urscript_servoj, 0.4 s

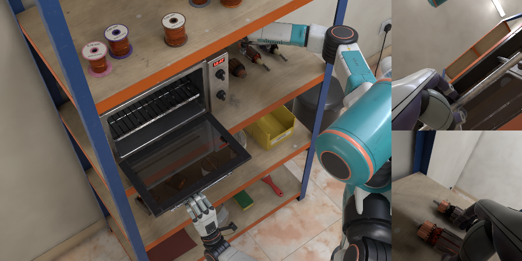R joints 42 77 -39 80 45 -106 132, 394 -676 54, 16 -13 -98, -70 -72 -2, 56, tips 15 12 122, 21 83 123, 4 83 123, -12 84 120, -28 85 106. L joints 22 -4 -35 46 1 83 14, 498 -93 -11, 66 -68 33, 23 -23 -94, 9, tips 15 -35 122, 21 -59 122, 4 -60 123, -12 -60 119, -27 -62 108. Torso joints 455. Camera 256 667 1372, 16 -58 -80, -98 -19 -6
servoj([0.7310, 1.3432, -0.6734, 1.3981, 0.7910, -1.8560, 2.2955]) # right
rq_move(102) # right
set_thumb([0.015, 0.012, 0.122]) # right
set_index([0.021, 0.083, 0.123]) # right
set_middle([0.004, 0.083, 0.123]) # right
set_ring([-0.012, 0.084, 0.120]) # right
set_little([-0.028, 0.085, 0.106]) # right
servoj([0.3780, -0.0640, -0.6133, 0.8014, 0.0094, 1.4470, 0.2394]) # left
rq_move(230) # left
set_thumb([0.015, -0.035, 0.122]) # left
set_index([0.021, -0.059, 0.122]) # left
set_middle([0.004, -0.060, 0.123]) # left
set_ring([-0.012, -0.060, 0.119]) # left
set_little([-0.027, -0.062, 0.108]) # left
set_torso([0.455])

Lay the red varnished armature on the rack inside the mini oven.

servoj([0.7056, 1.2984, -0.6856, 1.3340, 0.7597, -1.7957, 2.3005]) # right
rq_move(101) # right
servoj([0.3782, -0.0643, -0.6132, 0.8004, 0.0097, 1.4477, 0.2396]) # left
set_thumb([0.015, -0.036, 0.122]) # left
set_ring([-0.012, -0.060, 0.120]) # left
